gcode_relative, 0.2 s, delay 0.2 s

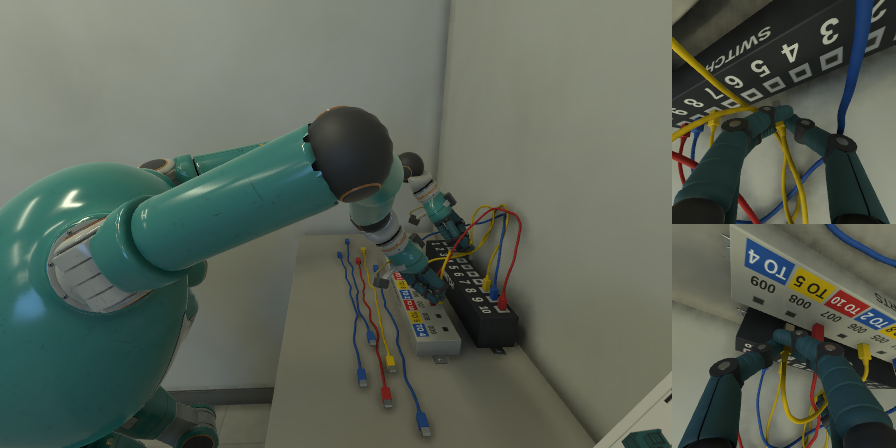R 619 -154 91, 61 -8 -79, -15 97 -21, 0, tips 0 -9 144, 12 -3 144, -12 15 147. L 780 -26 130, 55 -31 -78, 67 72 19, 0, tips 0 8 144, 12 2 143, -12 -15 148. Base. Camera 226 -723 479, 29 90 -33, 95 -31 -1

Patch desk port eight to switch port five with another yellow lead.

T1 G91 G1 X0.2 Y-0.4 Z-2.0 A0.2 B-0.4 C0.0 S0.0
T2 G91 G1 X-0.1 Y0.1 Z-1.5 A0.4 B0.2 C0.0 S0.0
